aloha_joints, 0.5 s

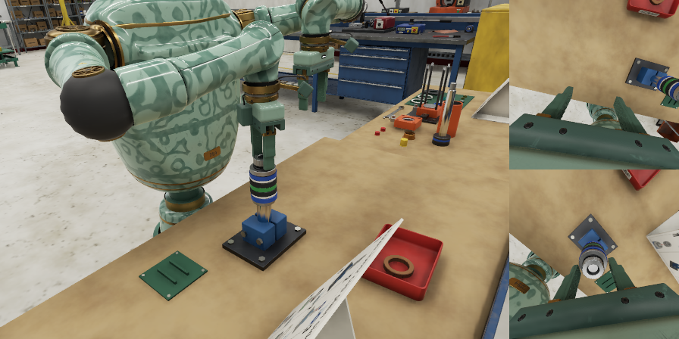R joints 91 27 -82 116 -133 120 167, 386 -76 213, 0 -1 -100, 87 -49 0, 52. L joints 110 46 -92 129 138 -110 119, 354 164 266, 0 0 -100, 1 -100 0, 75. Torso joints 352. Base. Camera 787 -565 510, -58 67 -46, 77 64 -4
[1.921, 0.803, -1.603, 2.254, 2.411, -1.923, 2.081, 0.68, 1.588, 0.476, -1.438, 2.029, -2.319, 2.093, 2.920, 0.47, 0.352, 0.000, 0.000, 0.000]

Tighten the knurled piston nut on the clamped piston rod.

[1.921, 0.803, -1.603, 2.255, 2.411, -1.923, 2.080, 0.68, 1.711, 0.487, -1.571, 2.034, -2.163, 1.916, 1.989, 0.47, 0.352, 0.000, 0.000, 0.000]
